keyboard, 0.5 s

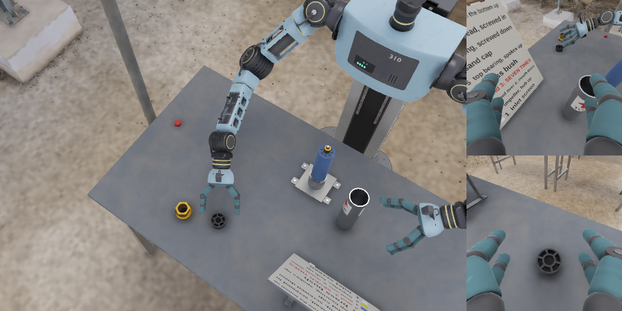R -85 1378 505, -5 51 -86, -100 0 6, 98, tips 19 -57 131, 19 57 131, -19 57 131, -19 -57 131. L 386 1175 379, -86 50 2, 2 0 100, 112, tips 19 66 131, 19 -66 131, -19 -66 131, -19 66 131. Base. Camera 1477, -3 89 45, 100 3 0

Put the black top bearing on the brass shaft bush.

R> a7 f23 s10 e4
